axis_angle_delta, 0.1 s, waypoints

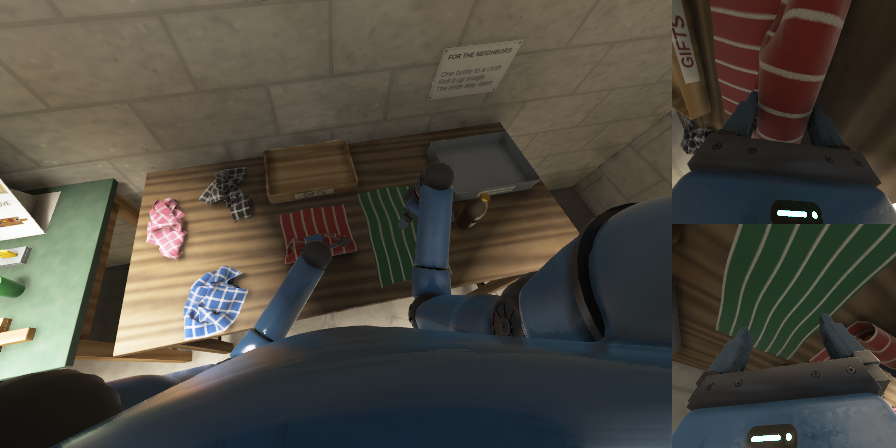R 474 -331 139, 14 0 -99, -64 77 -9, 94. L 454 -14 48, 47 0 -88, -88 0 -47, 67. Base. Camera 95 -13 865, 47 -9 -88, -19 -98 0

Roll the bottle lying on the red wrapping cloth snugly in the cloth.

right position: 0.0 0.0 0.0
left position: -2.3 0.0 0.2; rotation: 0.14 -0.74 0.66 0.1; gripper: 5.7
base: 0.0 0.0 0.0
